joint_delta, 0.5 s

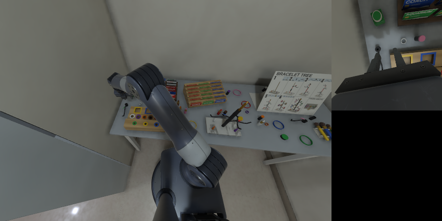R joints -45 59 56 -12 54 47, 531 422 107, 25 2 -97, 8 -100 0, 38. Torso joints 510. Base. Camera 11 154 742, 54 -1 -84, -1 -100 0

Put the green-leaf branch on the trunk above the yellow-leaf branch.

R483544439509468370503
